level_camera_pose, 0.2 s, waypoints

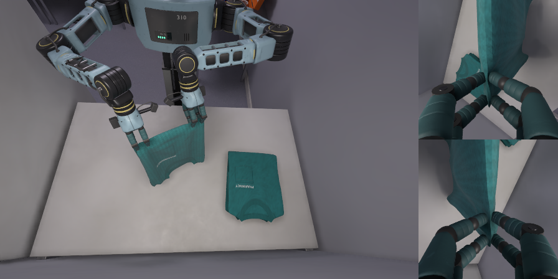R -172 636 282, 18 92 -36, 43 -40 -81, 2, tips 17 -7 130, 19 11 131, -19 10 132, -19 -7 130. L 9 636 378, 18 92 -36, -43 40 81, 1, tips 20 7 129, 19 -10 130, -19 -7 131, -19 11 130. Base. Camera 1056, 8 90 43, 100 -9 0
R457659321518592464543460419002t500500500i500500500m500500500r500500500 L502659345518592464457540581001t500500500i500500500m500500500r500500500 B500500500

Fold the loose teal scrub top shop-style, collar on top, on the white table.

R461659317515589456530454416000t502527482i500459468m500459467r500537470 L509659334516589457470546583000t499476485i500538471m500537469r500463473
